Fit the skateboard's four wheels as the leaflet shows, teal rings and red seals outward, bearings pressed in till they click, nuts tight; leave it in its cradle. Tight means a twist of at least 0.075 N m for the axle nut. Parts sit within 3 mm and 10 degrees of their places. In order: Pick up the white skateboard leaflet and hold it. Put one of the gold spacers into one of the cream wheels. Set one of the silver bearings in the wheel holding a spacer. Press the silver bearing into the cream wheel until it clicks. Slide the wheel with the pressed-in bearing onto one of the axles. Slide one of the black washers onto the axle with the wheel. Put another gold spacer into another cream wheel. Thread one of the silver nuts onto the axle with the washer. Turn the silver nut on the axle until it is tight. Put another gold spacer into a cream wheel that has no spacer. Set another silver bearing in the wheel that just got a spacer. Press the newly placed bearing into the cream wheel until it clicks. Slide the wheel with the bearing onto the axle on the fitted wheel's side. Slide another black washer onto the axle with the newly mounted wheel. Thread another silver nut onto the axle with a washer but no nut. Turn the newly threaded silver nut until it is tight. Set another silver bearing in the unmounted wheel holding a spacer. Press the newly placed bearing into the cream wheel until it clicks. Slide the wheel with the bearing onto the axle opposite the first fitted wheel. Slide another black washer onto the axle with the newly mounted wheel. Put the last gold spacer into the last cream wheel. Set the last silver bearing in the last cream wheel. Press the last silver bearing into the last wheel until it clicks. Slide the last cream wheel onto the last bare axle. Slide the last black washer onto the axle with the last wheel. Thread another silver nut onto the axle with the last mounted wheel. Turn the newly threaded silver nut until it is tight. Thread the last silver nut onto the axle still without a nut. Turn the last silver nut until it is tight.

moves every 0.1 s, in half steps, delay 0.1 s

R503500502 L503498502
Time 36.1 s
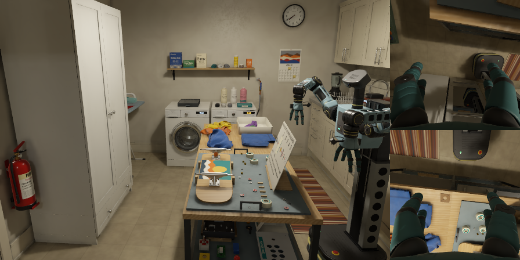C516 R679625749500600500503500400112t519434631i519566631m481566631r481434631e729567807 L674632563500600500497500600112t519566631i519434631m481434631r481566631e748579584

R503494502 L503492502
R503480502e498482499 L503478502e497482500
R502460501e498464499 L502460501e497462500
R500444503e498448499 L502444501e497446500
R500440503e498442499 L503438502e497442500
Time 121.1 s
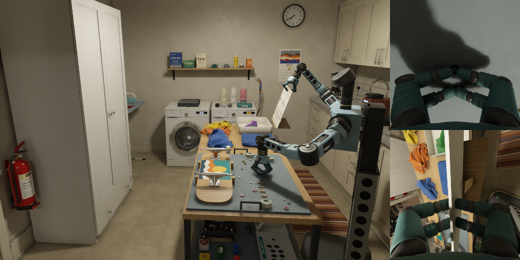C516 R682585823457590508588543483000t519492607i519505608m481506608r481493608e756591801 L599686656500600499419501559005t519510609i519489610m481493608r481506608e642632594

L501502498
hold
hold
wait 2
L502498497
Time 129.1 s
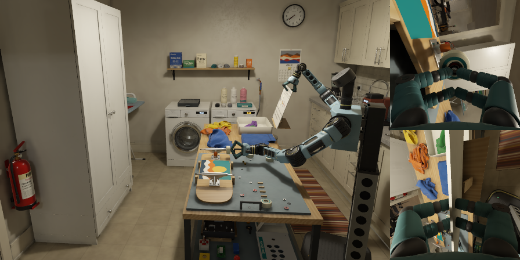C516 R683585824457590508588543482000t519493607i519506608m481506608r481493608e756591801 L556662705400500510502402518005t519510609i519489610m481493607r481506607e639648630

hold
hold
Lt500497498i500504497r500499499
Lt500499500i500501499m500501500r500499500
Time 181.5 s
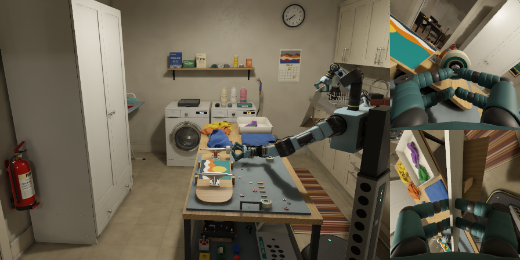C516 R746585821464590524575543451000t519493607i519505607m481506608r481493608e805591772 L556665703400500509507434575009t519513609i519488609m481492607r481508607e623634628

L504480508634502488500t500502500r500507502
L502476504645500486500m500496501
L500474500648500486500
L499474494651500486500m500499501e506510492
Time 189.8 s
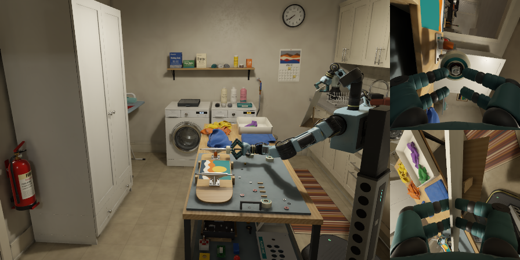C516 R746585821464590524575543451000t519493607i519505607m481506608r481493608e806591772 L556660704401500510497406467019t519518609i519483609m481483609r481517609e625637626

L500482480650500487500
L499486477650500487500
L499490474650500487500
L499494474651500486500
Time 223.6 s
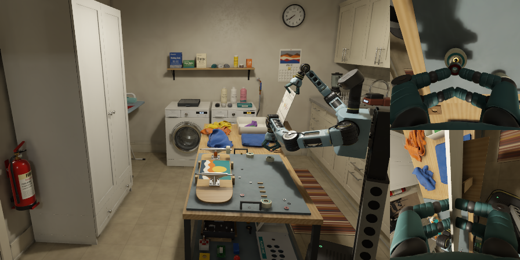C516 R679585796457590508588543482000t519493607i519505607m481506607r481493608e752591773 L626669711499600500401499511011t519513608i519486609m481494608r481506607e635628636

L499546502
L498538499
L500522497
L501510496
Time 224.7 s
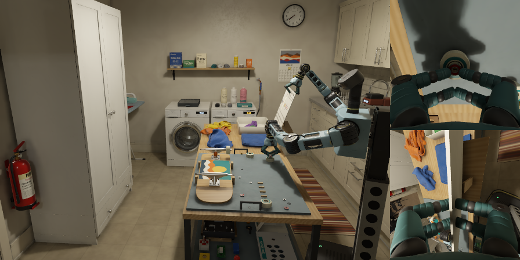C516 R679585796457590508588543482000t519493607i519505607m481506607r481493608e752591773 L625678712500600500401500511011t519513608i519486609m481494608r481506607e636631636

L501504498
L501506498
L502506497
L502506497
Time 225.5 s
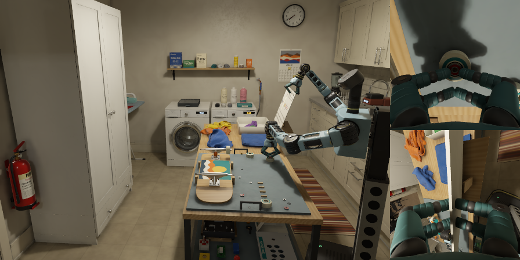C516 R679585796457590508588543483000t519493607i519505607m481506607r481493608e752591773 L625680712500600500401500511011t519513608i519486609m481494608r481506607e637631636

Lt500496498i500507495m500504497r500496497
Lt500499499i500502498m500502499r500499499
Lt500501500i500499500m500499500r500501500
Lt500503500i500496500m500497500r500503500
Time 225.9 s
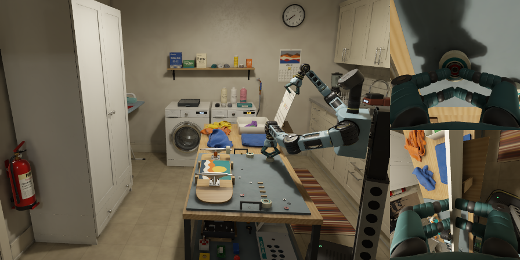C516 R679585796457590508588543482000t519493607i519505607m481506607r481493608e752591773 L625680712500600500401500511011t519513608i519486609m481494608r481507608e637631636

Lt500506500i500494500m500495500r500505500
Lt500507500i500493500m500490500r500509500
Lt500506501i500494501m500491501r500509501
Lt500504501i500495501
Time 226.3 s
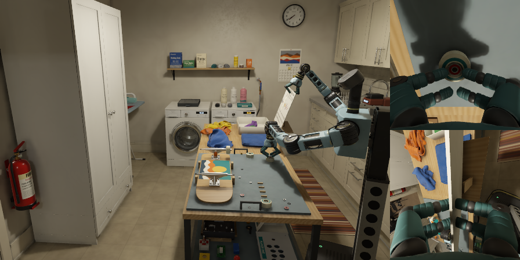C516 R679585795457590508588543483000t519493607i519505607m481506607r481493608e752591773 L625680712500600500401500511021t519519608i519481608m481488608r481512608e636631636

L502498497t500503501
L502492497t500501500i500500501m500500499r500501500
L502484497t500497499i500505498m500504498r500496498
L502484497t500494497i500509496m500507496r500493496
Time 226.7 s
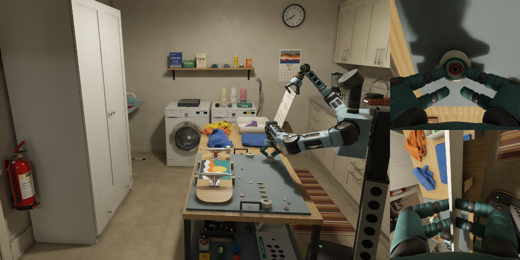C516 R679585796457590508588543482000t519493607i519505607m481506607r481493608e752591773 L625679712500600500401500511026t519521608i519479609m481484608r481516608e636631636

Lt500494497i500509495m500507496r500492495
Lt500499502i500500502m500496502r500503502
Lt500501502i500497503
Lr500507504
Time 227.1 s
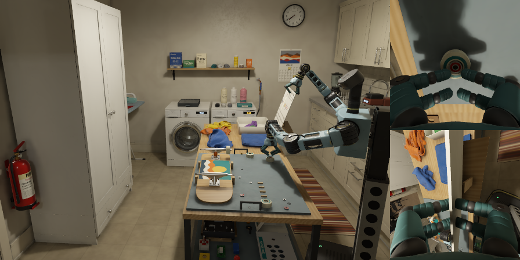C516 R679585796457590508588543483000t519493607i519505607m481506607r481493608e752591773 L626678712500600500401500511015t519517608i519485606m481487606r481512606e636631636

hold
Lt500495501i500504501m500504501r500496501
Lt500495500r500495500
L501502498t500495500i500505500m500505500
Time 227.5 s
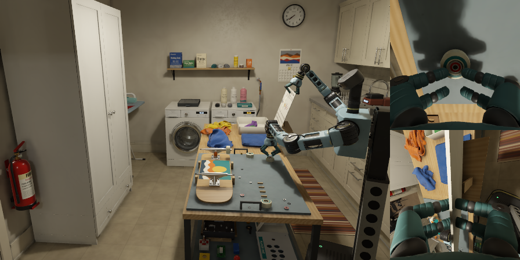C516 R679585796457590508588543482000t519493607i519505607m481506607r481493608e752591773 L626678712500600500401500511013t519514609i519485609m481485609r481514609e636631636

L501506498t500495500i500505500m500505500r500495500
L501510498t500495500i500505500m500505500r500495500
L501512496t500495500i500505500m500505500r500495500
L501514496t500495500i500505500m500505500r500495500
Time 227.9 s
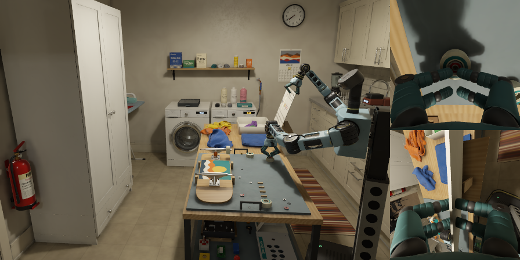C516 R679585796457590508588543482000t519493607i519505607m481506607r481493608e752591773 L626679712500600500401500511002t519509609i519490609m481491609r481509609e637631636

L501516496t500495500i500505500m500505500r500495500
L501518496t500499499i500502499m500502499r500498499
L501524496t500498499i500504498m500504497r500496497
L500528497t500496498i500506496m500507495r500494495
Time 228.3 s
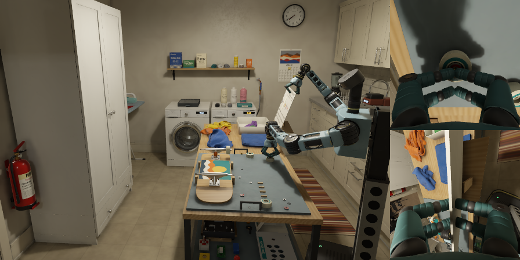C516 R679585795457590508588543483000t519493607i519505607m481506607r481493608e752591773 L626680712500600500401500511000t519506608i519493608m481493610r481506610e637631636

L500530497t500496499
L500528497
L500528497
Lr500494496
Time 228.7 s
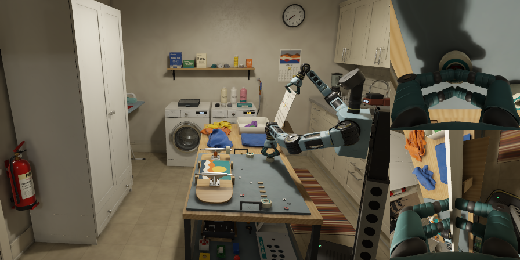C516 R679585795457590508588544483000t519493607i519505607m481506607r481493608e752591773 L626681712500600500401500511000t519505605i519494605m481494609r481506609e637632637

hold
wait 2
L500512497t500500503i500503502m500503497r500497497
L500500497t500511508i500493508m500492503r500508503
L501484496t500521510i500480511m500479506r500521506
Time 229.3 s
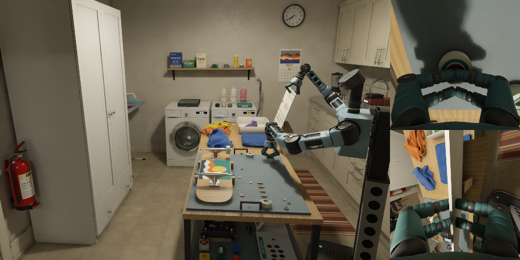C516 R679585795457590508588543483000t519493607i519505607m481506607r481493608e752591773 L626681712500600499401500511000t519505605i519494605m481493609r481507609e637632637

L499468494t500524509i500475510m500476506r500524506
L499450487503506500500t500526508i500474508m500480504r500520504
L498440479500514500500t500523505i500477505
L500440473500520500500t500509502i500492502
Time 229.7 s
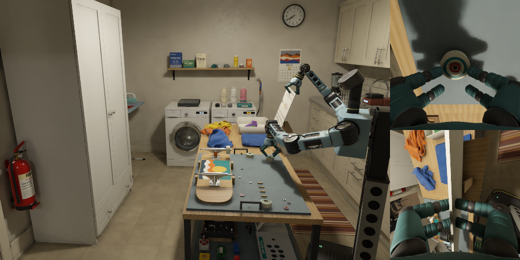C516 R679585796458590508588543482000t519493607i519505607m481506607r481493608e752591773 L625675711500600500401500513046t519531615i519469615m481471615r481529615e635630635

L502452470500522500500t500501500i500499500
L500472476t500499499
L501486486i500501499
hold
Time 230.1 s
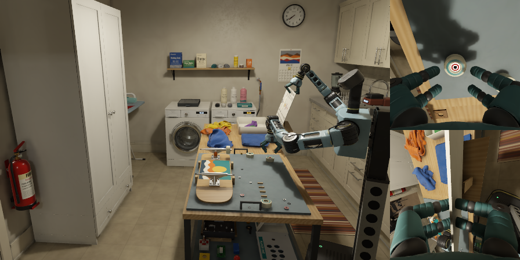C516 R679585795457590508588543483000t519493607i519505607m481506607r481493608e752591773 L625669707500600500403500522047t519531615i519469615m481469615r481531615e633628632

hold
hold
hold
Rt500510490i500487490r500516483 L502518497
L502538497500502500500
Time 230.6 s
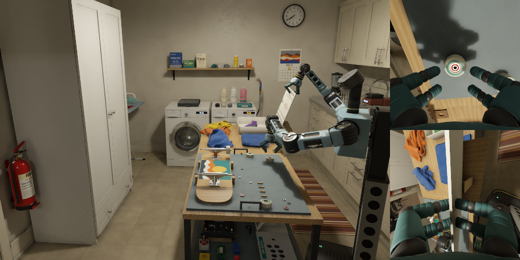C516 R679585796457590508588543482000t519493607i519505607m481506607r481493608e752591773 L625669707500600500403500523046t519531615i519469615m481469615r481531615e633628632

L501562498e507518497
L501572498
L500570497
L501558496
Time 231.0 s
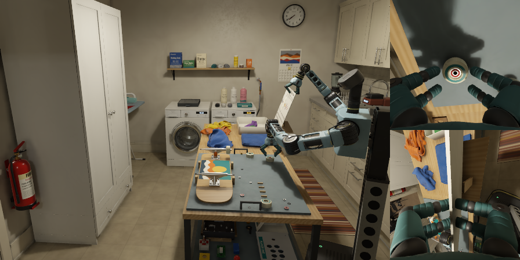C516 R679585796457590508588543483000t519493607i519505607m481506607r481493608e752591773 L625678707500600499403500523046t519531615i519469615m481469615r481531615e634632632

L502536497
hold
hold
hold
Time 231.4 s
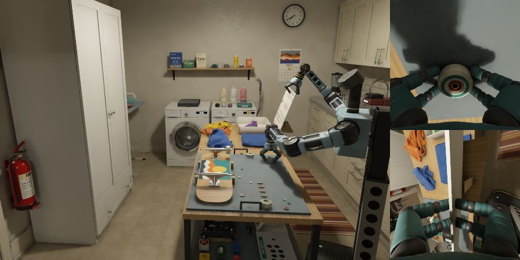C516 R679585796457590508588543483000t519493607i519505607m481506607r481493608e752591773 L625685707500600500403500523046t519531615i519469615m481469615r481531615e635634631

hold
Lt500496496i500504496m500504496r500496496
L498500496502500501500
Lt500496496m500504496
Lt500501501i500500501m500503497r500497497
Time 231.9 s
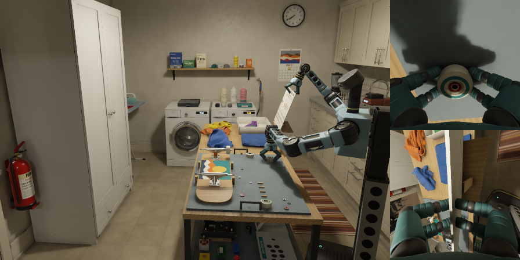C516 R679585796457590508588543482000t519493607i519505607m481506607r481493608e752591773 L625685707500600500403500523039t519527611i519472612m481473612r481527611e635634631

Lt500499499i500502499m500502499r500498499
Lt500495498i500509497m500507498r500493498
L502498497t500490495i500515493m500512495r500488495
L502494497t500490495i500516492m500514494r500486494
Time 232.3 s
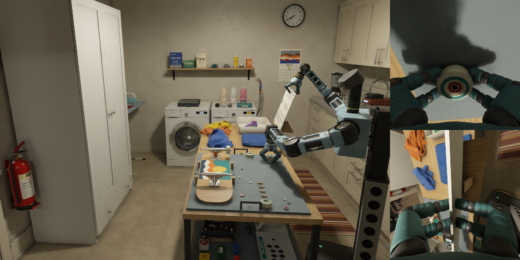C516 R679585796457590508588543483000t519493607i519505607m481506607r481493608e752591773 L625685707500600500403500523037t519527611i519473612m481474611r481526611e635634631

L501476496
L496458495501502506500i500514493
L482446487499504522500
L469446478498506538500
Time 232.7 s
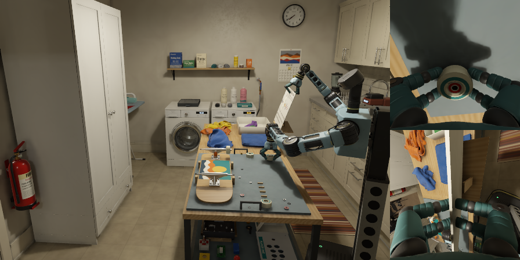C516 R679585796457590508588543483000t519493607i519505607m481506607r481493608e752591773 L624681707498600500403498524036t519526611i519474612m481475611r481525611e634633631

L457456471496508554500
L451466469496510561500
L448472470495510565500
L446476469495512565500
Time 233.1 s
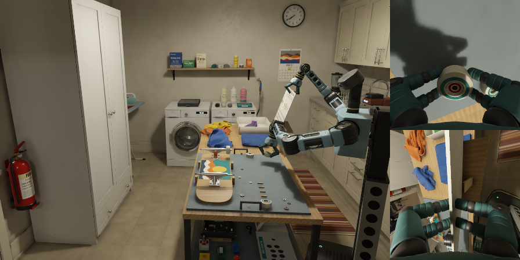C516 R679585796457590508588543483000t519493607i519505607m481506607r481493608e752591773 L615674703465594500410467529035t519526610i519474612m481475611r481525611e631628626

L447478467494512567500
L446478466494512567500
L447478467495510568500
L445478467496510566500
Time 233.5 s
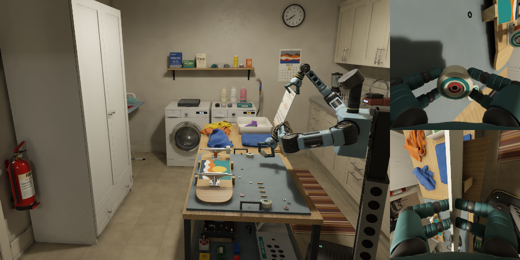C516 R679585796457590508588543482000t519493607i519505607m481506607r481493608e752591773 L607670698437577500428441535035t519526610i519474612m481475611r481525611e629626623

L446480469496510566500
L445480467495510565500
L445480467494510567500
L443480466494510567500
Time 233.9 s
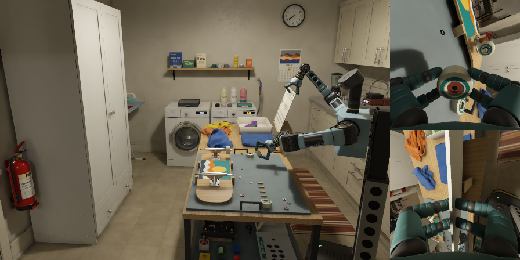C516 R679585796457590508588543482000t519493607i519505607m481506607r481493608e752591773 L595666693411544504461418541035t519525610i519474612m481475611r481525611e627624619

L446482466495512565500
L449482468496512561500
L455484473497510552500
L466488478498506540500
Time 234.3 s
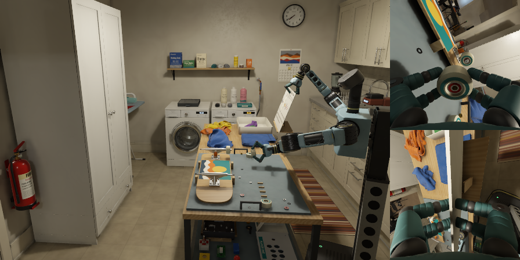C516 R679585796457590508588543483000t519493607i519505607m481506607r481493608e752591773 L586662689401511509494411545035t519525610i519474612m481475611r481525611e626623616

L481492486498504526500
L491496491
hold
hold
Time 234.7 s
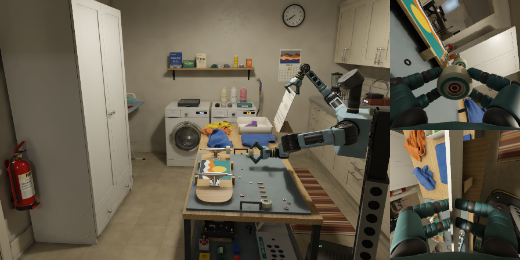C516 R679585796457590508588543482000t519493607i519505607m481506607r481493608e752591773 L583661687401500511505411545035t519525610i519474612m481475611r481525611e626624616

hold
hold
B498505500
B494513500
Lt500492497i500514492 B490524500
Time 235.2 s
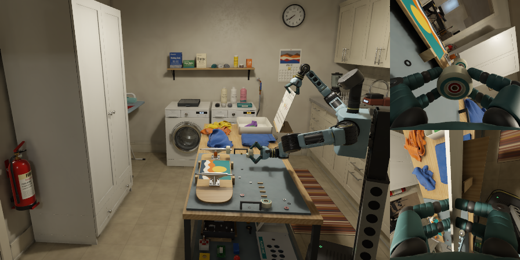C516 R679586795457590508588543482000t519493607i519505607m481506607r481493608e752591770 L583662686401500511505411546035t519525610i519474612m481475611r481525611e626624613

B486533500
B483542500
B480550500
B477556500
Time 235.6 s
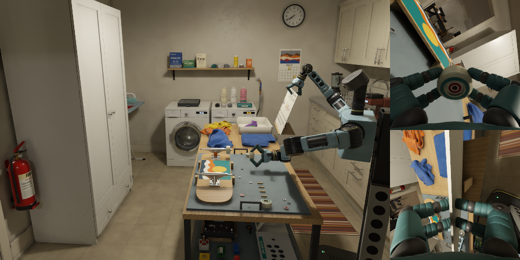C516 R677585779457590508588543483000t519493607i519505607m481506607r481493608e751591758 L582661670401500511505411545035t519526611i519474611m481475611r481525611e625623601

B475561500
B473564500
B473566500
B473566500
